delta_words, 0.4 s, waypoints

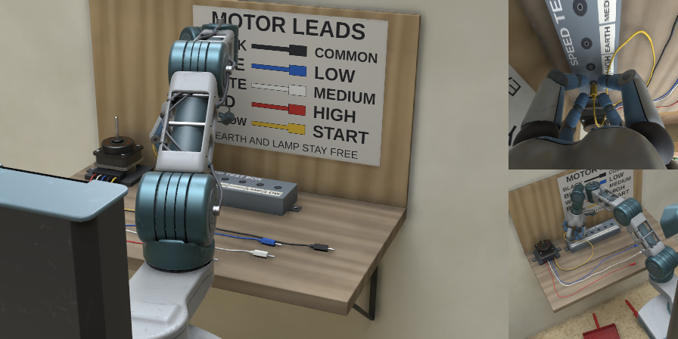R -162 645 1704, -21 97 10, -95 -18 -26, 31, tips 0 -25 158, 24 0 157, 0 26 158, -26 0 158. Camera 719, 0 37 93, 100 0 0

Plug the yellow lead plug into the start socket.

R left 6 down 1 away 4 tipnear 6 cw 1 tipright 12 close 1t500500500i500500499m500499500r501500500
